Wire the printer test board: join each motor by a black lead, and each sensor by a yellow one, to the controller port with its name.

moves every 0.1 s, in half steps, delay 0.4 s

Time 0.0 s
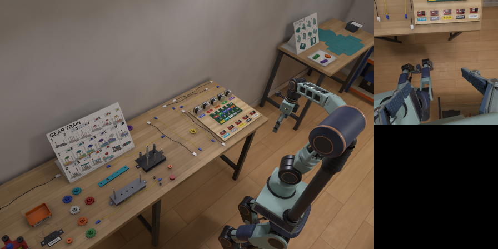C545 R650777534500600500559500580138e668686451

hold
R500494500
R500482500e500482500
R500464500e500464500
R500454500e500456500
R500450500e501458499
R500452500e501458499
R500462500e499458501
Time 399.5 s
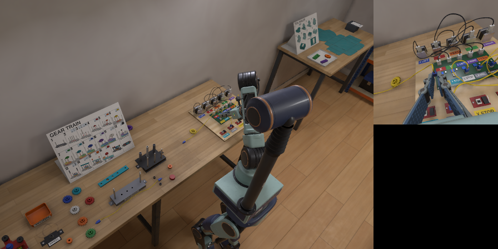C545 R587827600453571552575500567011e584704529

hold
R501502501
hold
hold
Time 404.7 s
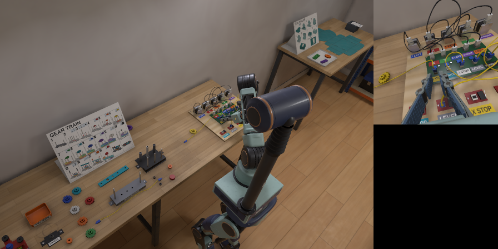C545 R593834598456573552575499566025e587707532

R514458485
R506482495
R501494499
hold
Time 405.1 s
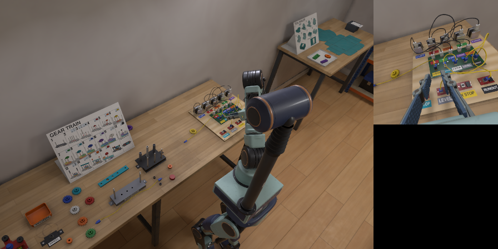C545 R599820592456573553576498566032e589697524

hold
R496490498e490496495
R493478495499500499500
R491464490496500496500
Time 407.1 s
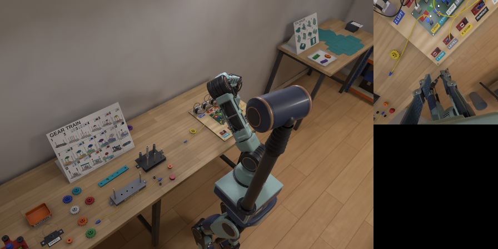C545 R582808567503598482599499512032e546701508

R404524503466556516500
R412526503472550520500
R423530501476544518500
R441538499484534515500e507534520
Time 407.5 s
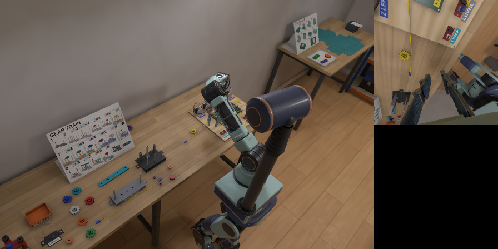C545 R561813567488589456596499473032e544717520

R456544499491524511500
R472544496497514508500
R488536495
R496526496
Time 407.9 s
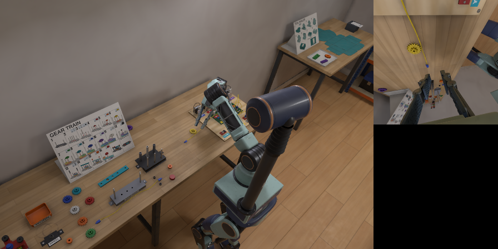C545 R541821567459574447578499438032e549729529

R497518497
hold
R500502500500500500500
hold
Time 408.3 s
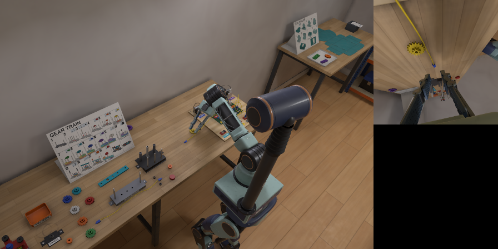C545 R536829566451571449573500432032e549732531

hold
hold
R495506494504502504500
R487514488508502512500
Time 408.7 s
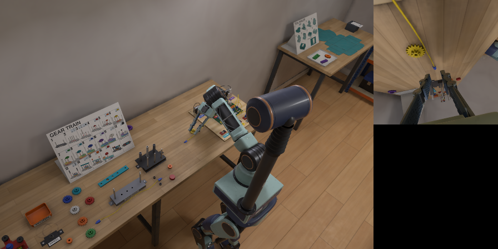C545 R536831566451571449573501431032e549733531

R477524477516504521500
R472530471521504527500e489486488
R475532472517504522500
R480532478512502513500
R488528484
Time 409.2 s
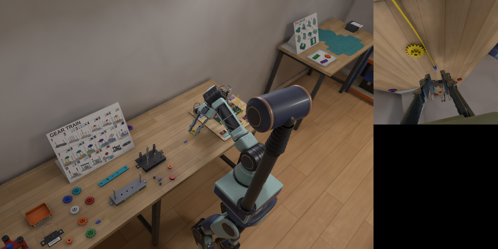C545 R534833564446570452572508431032e549731530

R492522488501500501500
R496516493
R497508497
R499502499
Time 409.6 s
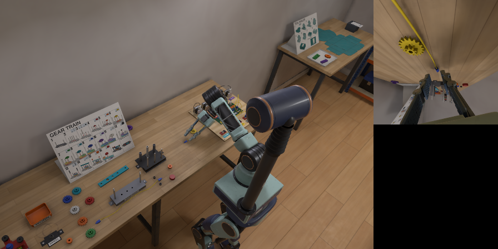C545 R529839559436567461568525431032e547731529

R499502499500500500468
hold
hold
hold
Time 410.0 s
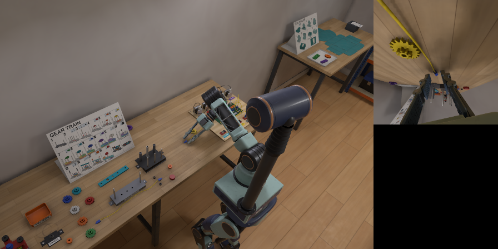C545 R528843557436566462568526431032e547733529

hold
hold
hold
hold
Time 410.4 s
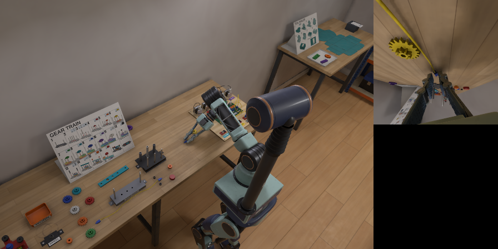C545 R528843557436566462568526431011e547733529

R501492501
R503484503
R507468505
R514452509500500497500
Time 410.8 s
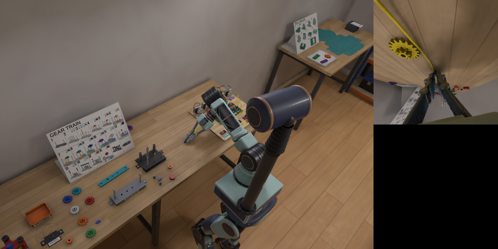C545 R528843557436566462568526431008e547733529

R527434519502502493500e504456483
R543426524503504489500e504448478
R562426525508504482500e506440473
R584436525513506475500e506440471
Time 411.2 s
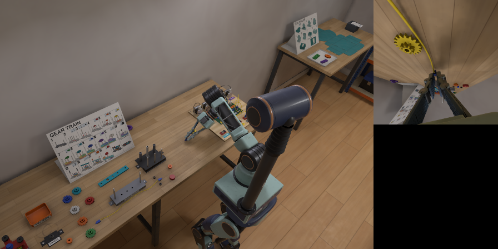C545 R529838558436566462568526431008e547730529

R605452524520508469500e501444465
R616470525523510463500e494454460
R621482534528512456500e484464458
R621490542533512449500e470478457
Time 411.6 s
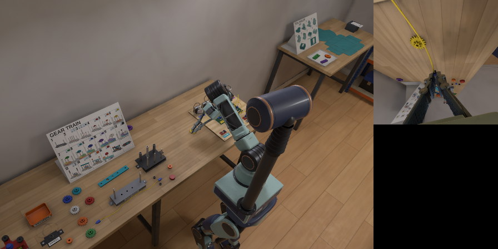C545 R543821564444577470568522430008e549715522

R615496551534510445500e456494456
R607502557537510443500e446512457
R600508561539508441500e436532458
R596510562542508441500e429550462
